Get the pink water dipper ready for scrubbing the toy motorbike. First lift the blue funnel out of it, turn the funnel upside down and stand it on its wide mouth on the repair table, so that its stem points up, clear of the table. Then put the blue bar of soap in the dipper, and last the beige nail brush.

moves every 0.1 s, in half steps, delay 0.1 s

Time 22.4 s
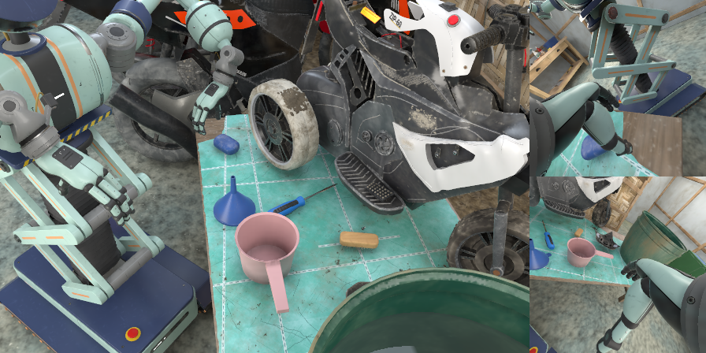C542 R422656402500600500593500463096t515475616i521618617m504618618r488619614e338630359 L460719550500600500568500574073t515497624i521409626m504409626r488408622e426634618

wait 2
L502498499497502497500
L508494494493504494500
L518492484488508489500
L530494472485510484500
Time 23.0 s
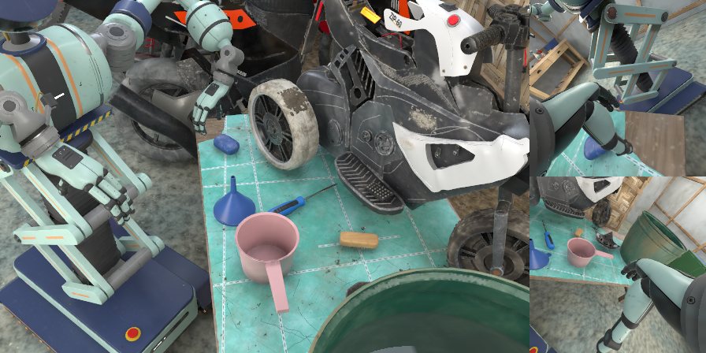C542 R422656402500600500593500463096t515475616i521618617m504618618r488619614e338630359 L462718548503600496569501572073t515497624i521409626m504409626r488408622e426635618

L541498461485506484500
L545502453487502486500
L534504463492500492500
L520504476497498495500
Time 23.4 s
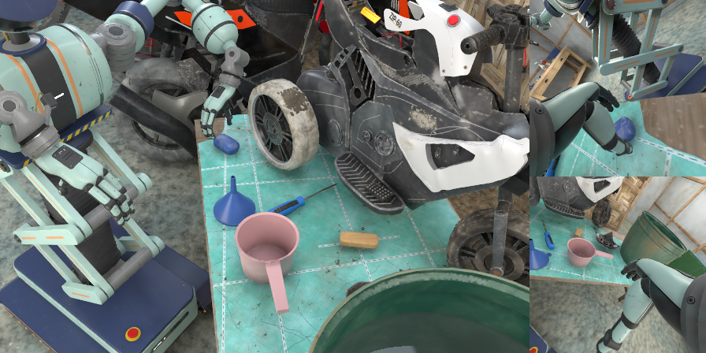C542 R422656402500600500593500463096t515475616i521618617m504618618r488619614e338630359 L471718539513598486572500569073t515497624i521409626m504409626r488408622e433639616

L509502490
L500500498
hold
hold
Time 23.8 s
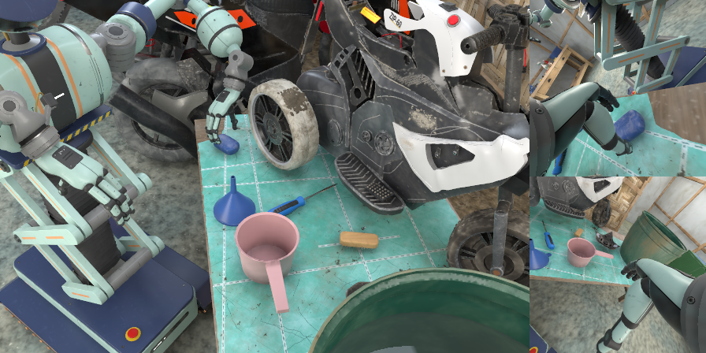C542 R422656402500600500593500463096t515475616i521618617m504618618r488619614e338630359 L473719536514598486572500570073t515497624i521409626m504409626r488408622e435639615

L500516500500498500500
L502534499500494500500t500498500m500502500r500502500e534518486
L500542498m501500500e537520485
L500538500t500493500i499503500m500502499
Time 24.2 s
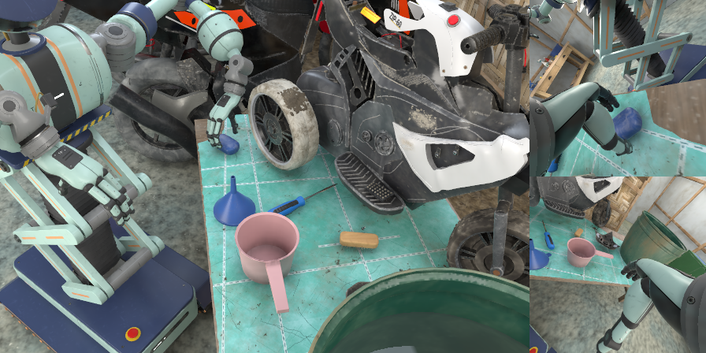C542 R422656402500600500593500463096t515475616i521618617m504618618r488619614e338630359 L474725536515598486570500571072t515496624i521409626m504410626r488410622e437641614

L498522501t500499500i500502500m500501500
Lt500496500m500502500
Lt500502500m500501500
Lt500499500m500502500r500502500
Lt500496500i500504500m500505500r500505500
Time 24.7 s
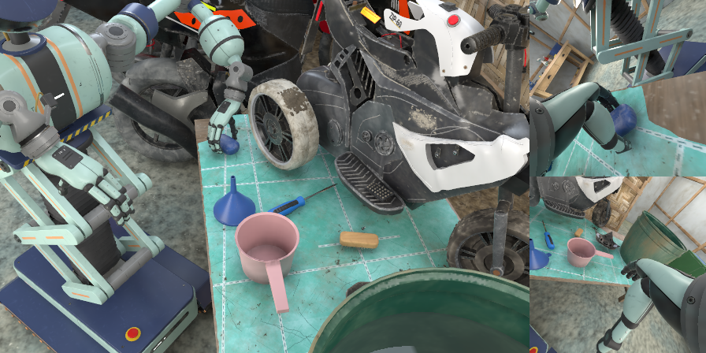C542 R422656402500600500593500463096t515475616i521618617m504618618r488619614e338630359 L474728536515598486570500572067t515493625i521411626m504412625r488411622e439641614

Lt500496500m500505500
Lt500496500i500504500m500505500r500505500
Lt500496500i500504500m500505500r500505500
Lt500496500i500504500m500505500r500505500
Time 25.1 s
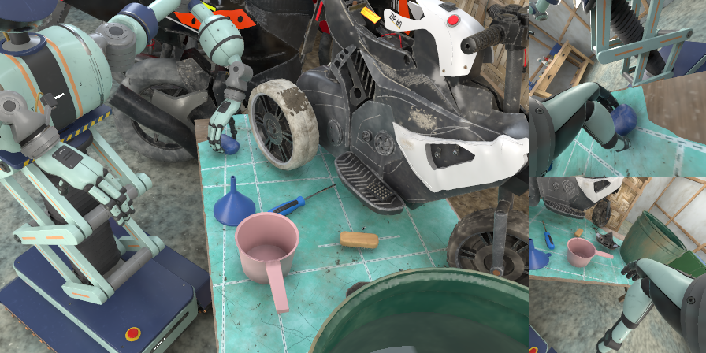C542 R422656402500600500593500463096t515475616i521618617m504618618r488619614e338630359 L474728536515598486570500571057t515488625i521416626m504418625r488417622e439641614

Lt500496500i500504500m500505500r500505500
Lt500501500i500505500m500499500r500505500
Li500505500m500499500r500501500
Li500505500r500499500
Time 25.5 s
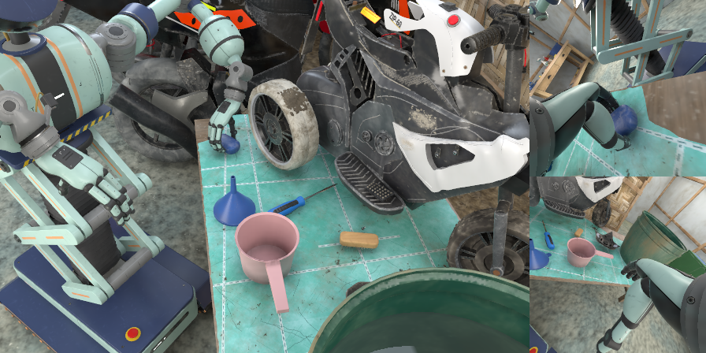C542 R422656402500600500593500463096t515475616i521618617m504618618r488619614e338630359 L474728536515598486570500571055t515489625i521421626m504419626r488421622e439641614

Lt500495500i500501500m500502500r500501500
Lt501488499i500503499m500504499
Lt501482498i499507499m500506499r500502500
Li499508499r500503499
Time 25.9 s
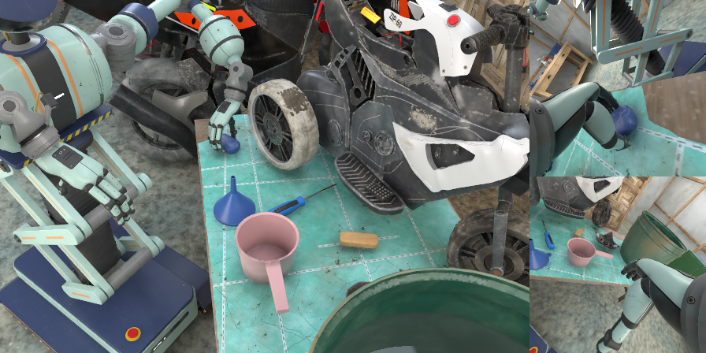C542 R422656402500600500593500463096t515475616i521618617m504618618r488619614e338630359 L474728536515598486570500572051t516487624i521421625m504420625r488421622e439641614

Lt500483498i499510499m500506499
hold
Li500510499
Lr500502500
hold
L500496502
L500482502
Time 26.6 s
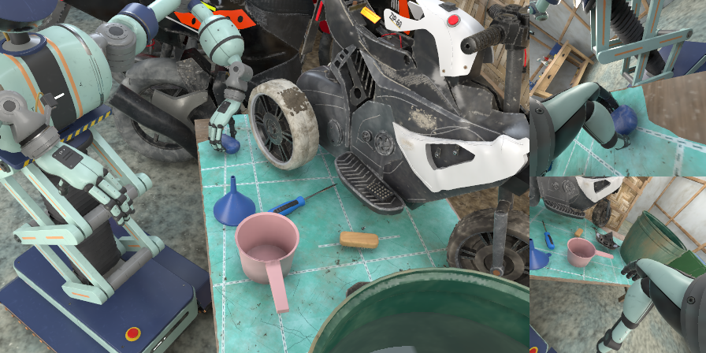C542 R422656402500600500593500463096t515475616i521618617m504618618r488619614e338630359 L474728536515598486570500571050t516486625i521422626m504421625r487422621e439641614

L498462501
L498434500
L500410494500498500500
L501406473501494502500
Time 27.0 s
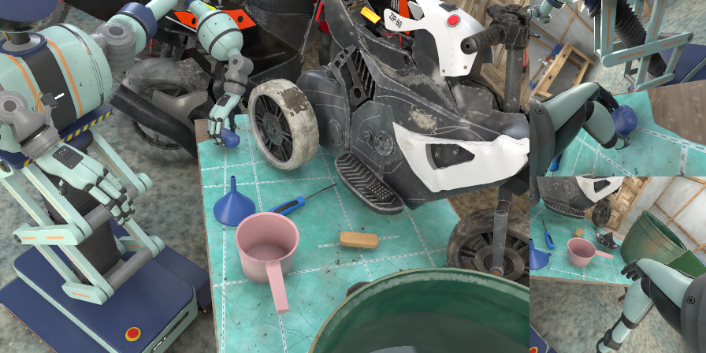C542 R422656402500600500593500463096t515475616i521618617m504618618r488619614e338630359 L474717535515598486570500572050t516486625i521422626m504421625r487422621e433639616

L501412449503490505500
L501418430505486505500
L503424422507484506500
L503428420507484506500
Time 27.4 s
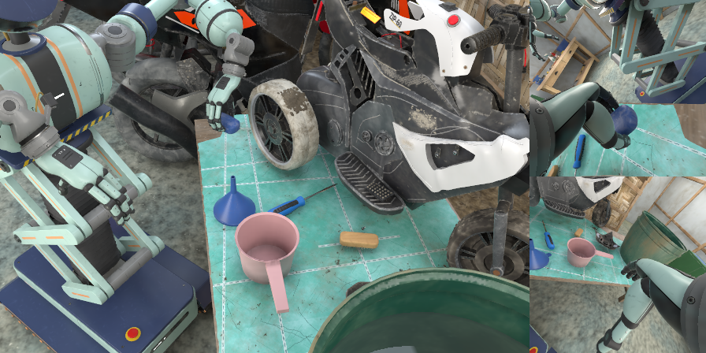C542 R422656402500600500593500463096t515475616i521618617m504618618r488619614e338630359 L474697523513599491563499578050t516486625i521422626m504421625r487422621e441640612

L503428422505484505500
L501426422504484507500
L502426420506484508500t499483497
R498498501 L503428420507482506500
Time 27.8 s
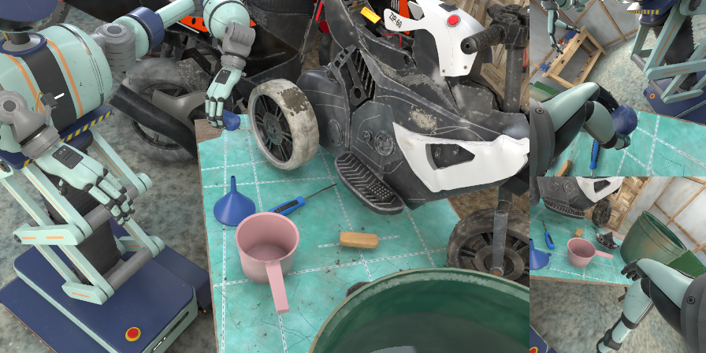C542 R422656403500600500593500463096t515475616i521618617m504618618r488619614e338630359 L475681506509600497553497585050t516486625i521422626m504421625r487422621e459644601

Re506506500 L503428422505482505500e589502407
L503426420505482505500e583488401
L503432420505480505500e576486395
L508446419505472503500e562482400
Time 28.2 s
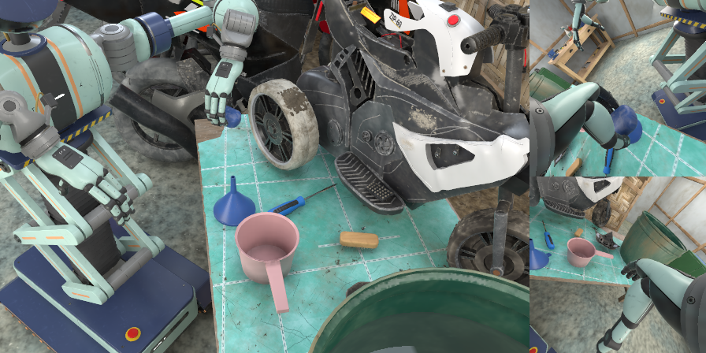C542 R422656402500600500593500463096t515475616i521618617m504618618r488619614e338629359 L476665488505600504541495591050t515486624i521422626m504421625r487422621e475642582

L512464427503466503500
L513486441501464502500
L514504454498462500500
L514516462499462498500
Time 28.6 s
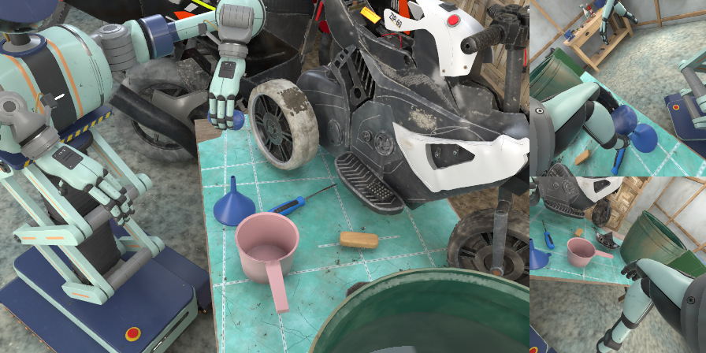C542 R422656402500600500593500463096t515475616i521618617m504618618r488619614e338630359 L478659473501600507516493598050t515486624i521422626m504421625r487422621e482639570

L515520467498464500500
L515522467498464500500
L513522466499462498500
L513522466499462498500
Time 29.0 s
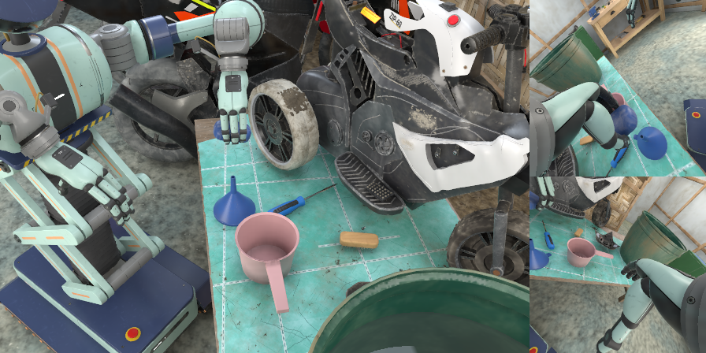C542 R422656402500600500593500463096t515475616i521618617m504618618r488619614e338630359 L482664464500600506487494599050t515486624i521422626m504421625r487422621e484639564

L513520466499462498500
L515520467499464498500
L515520465498464500500
L513522464498462500500
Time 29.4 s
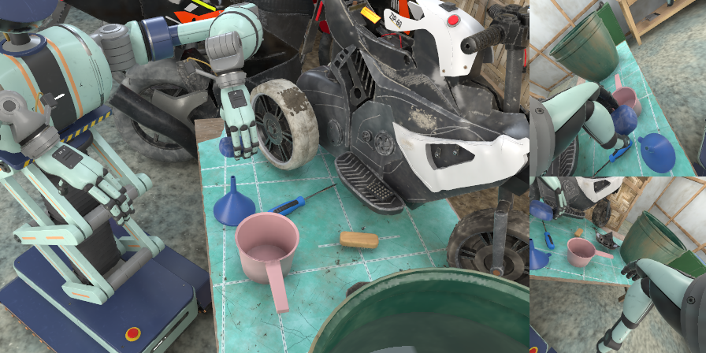C542 R422656402500600500593500463096t515475616i521618617m504618618r488619614e338630359 L486669456500600505459495591050t515486624i521422626m504421625r487422621e486640556

L513520466499462498500e512502443
L515520467499464498500e510500443
L515518467499464498500e509500440
L515520467499462498500
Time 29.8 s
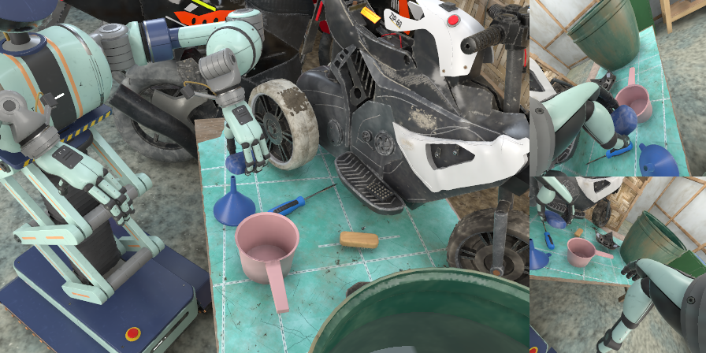C542 R422656402500600500593500463096t515475616i521618617m504618618r488619614e338630359 L489674448499600504435496576050t515486624i521422626m504421625r487422621e488639546

L515520465499462498500
L513522464500462500500
L513520466500462500500
L515520467499464498500
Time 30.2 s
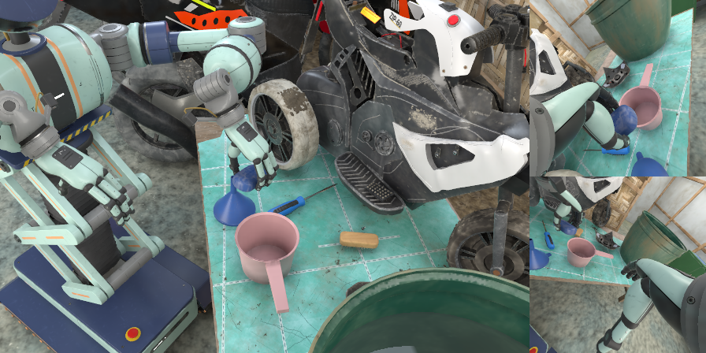C542 R422656402500600500593500463096t515475616i521618617m504618618r488619614e338630359 L493679440498600503415497553050t515486624i521422626m504421625r487422621e489640533

L515520467499464498500
L515522465499462498500
L515520465499462498500
L513520464499464498500
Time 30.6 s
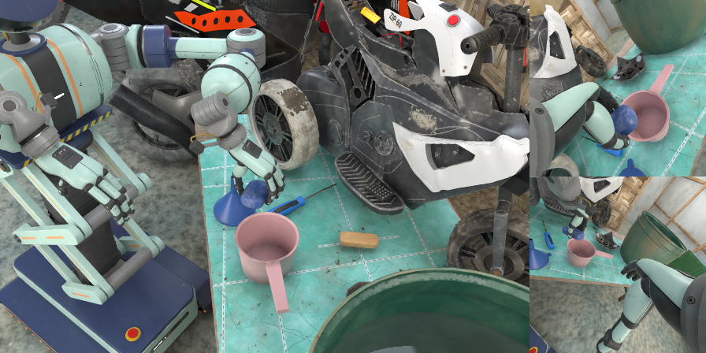C542 R422656402500600500593500463096t515475616i521618617m504618618r488619614e338630359 L497684431499600501404498526050t515486624i521422626m504421625r487422621e488642519

L513520466499464498500e483508428
L514522468500464498500
L514520470500468498500
L507528481499478498500
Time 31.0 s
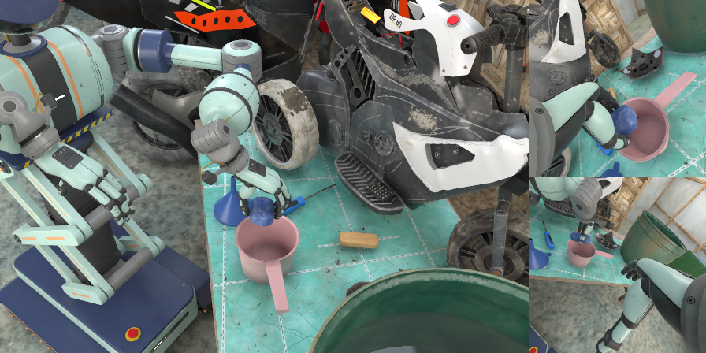C542 R422656402500600500593500463096t515475616i521618617m504618618r488619614e338630359 L500689424499600501400499499050t515486624i521422626m504421625r487422621e484644506

L500532494498490500500
L498520500
hold
hold
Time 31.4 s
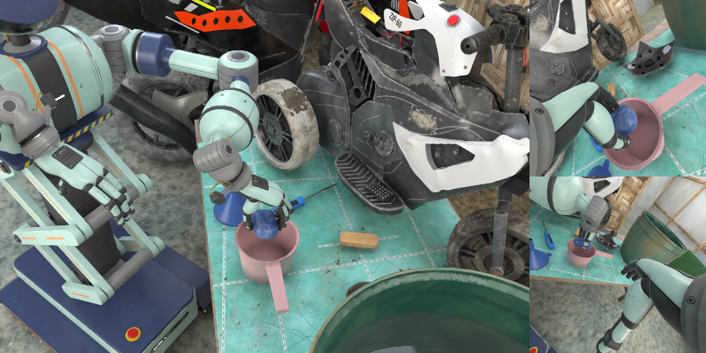C542 R422656402500600500593500463096t515475616i521618617m504618618r488619614e338630359 L501695421500600500400500491050t515486624i521422626m504421625r487422621e483647504

hold
hold
hold
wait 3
L497510497
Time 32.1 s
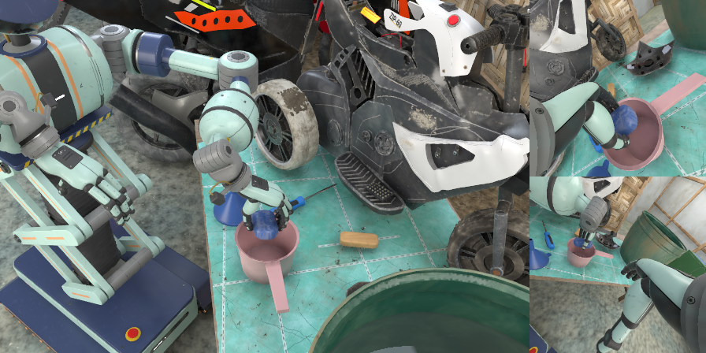C542 R422656402500600500593500463096t515475616i521618617m504618618r488619614e338630359 L501695421500600500400500491050t515486624i521422626m504421625r487422621e484647504

L494528490
L494552492
L497572497
L496582501e489544485
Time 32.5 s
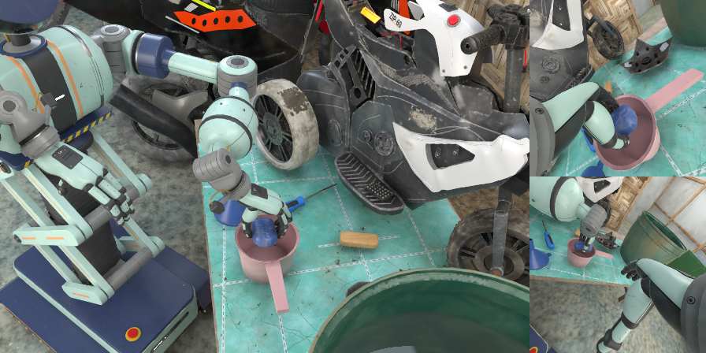C542 R422656402500600500593500463096t515475616i521618617m504618618r488619614e338630359 L501703420500600500400500491050t515486624i521422626m504421625r487422621e483653502

L495580503e488540483
L497566503
L497550503
L498534501
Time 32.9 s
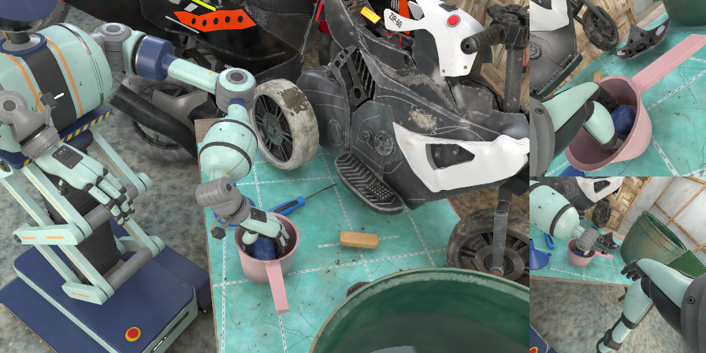C542 R422656402500600500593500463096t515475616i521618617m504618618r488619614e337630359 L501720419500600500400500491050t515486624i521422626m504421625r487422621e481660502

L497524503t500488499i500507499m500504499
L497510503t500496500i500502500m500501500r500501500
Lt500501500i500499500m500499500r500499500
hold
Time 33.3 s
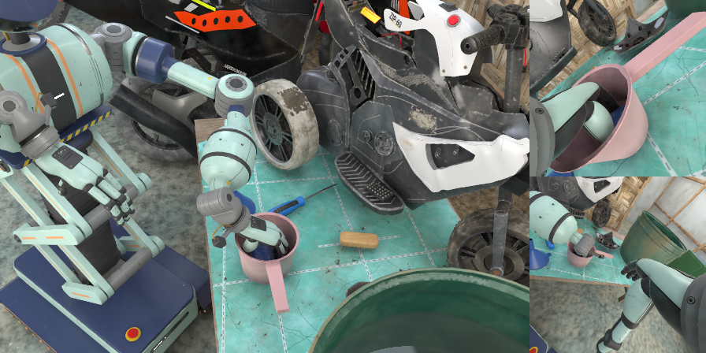C542 R422656402500600500593500463096t515475616i521618617m504618618r488619614e337630359 L501725420500600500400500491051t515488624i521422626m503421625r487422621e481662502

L498498501i500499500m500499500r500499500
Lt500500499i500499500m500499500r500498500
Lt500502500i500497500m500497500r500497500
Lt500504500i500496500m500496500r500496500
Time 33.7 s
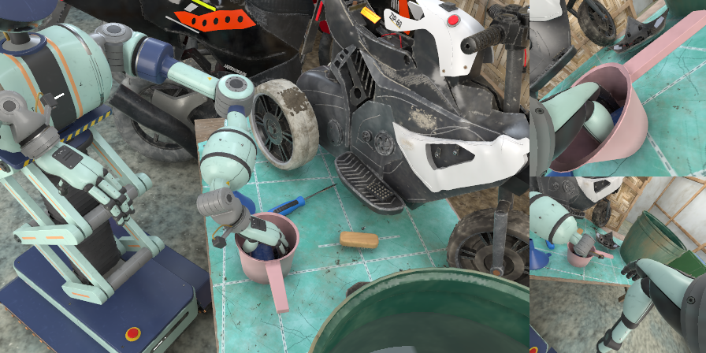C542 R422656402500600500593500463096t515475616i521618617m504618618r488619614e337630359 L501725420500600500400500491054t515489624i521419626m503419625r487420621e481662502

Lt500504500
Lt500504500i500499500
L498496501
L498482501
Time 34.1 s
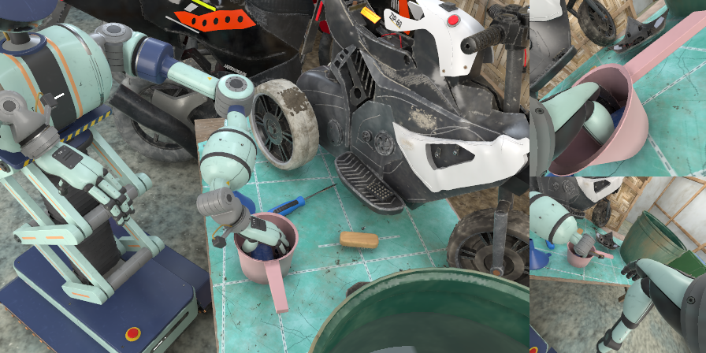C542 R422656402500600500593500463096t515475616i521618617m504618618r488619614e337630359 L501725420500600500400500491061t515492624i521416626m503416625r487416621e481662502

L498462501
L500434502t500501500
L500410502t500498500i500499500r500499500e502460490
L500398500t500497500e502448492
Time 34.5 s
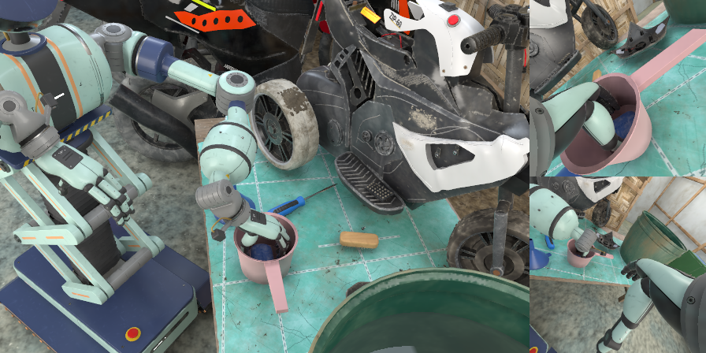C542 R422656402500600500593500463096t515475616i521618617m504618618r488619614e338629359 L501714420500600500400500491063t515494624i521416626m503416625r487416621e482655502

L500394500500498500500e499450487
L507398504497494497500e499456489
L518406511493488496500t500498500i500501500m501501500
L532424518489478495500t500495500
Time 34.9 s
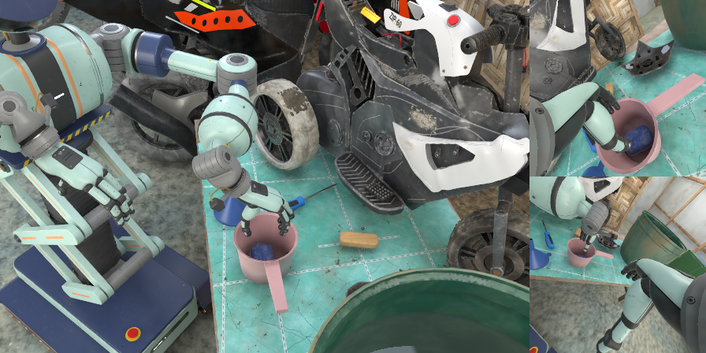C542 R422656402500600500593500463096t515475616i521618617m504618618r488619614e337630359 L502692420501600498401501488061t515491624i521416626m503416625r487416621e483644504

L541446525485470492500t500499500r500501500
L547456526482468491500
L547458526482468489500t500501500i500501500
L547466526482468489500
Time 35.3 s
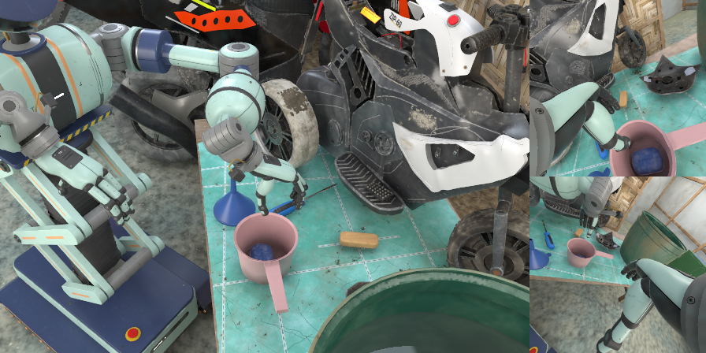C542 R422656402500600500593500463096t515475616i521618617m504618618r488619614e337630359 L512679424509599486406503466058t515489624i521416626m504417625r487416621e485641508

L547478528482468491500m500501500
L547498528482470491500e502510507
L547518528482470489500t500499500i500501500r500501500e502520500
L545540526482468489500e500534498
